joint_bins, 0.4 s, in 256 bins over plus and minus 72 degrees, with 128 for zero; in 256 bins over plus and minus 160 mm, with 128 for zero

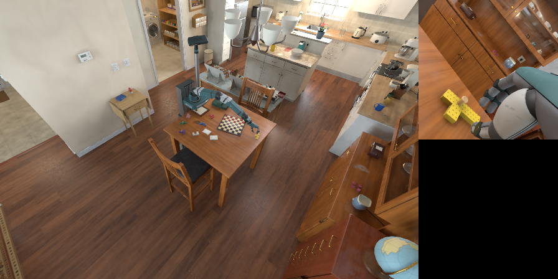R joints -11 72 47 11 -6, 865 166 73, 25 -1 -97, 94 26 23, 26, tips 15 26 124, 24 67 125, 6 67 125. Torso joints 831. Base. Camera 1408 -1220 1535, -44 49 -76, 73 68 1

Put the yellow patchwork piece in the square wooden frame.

127 144 101 134 135 69 128 128 128 128 128 128 128 128 128 128 128 128 128
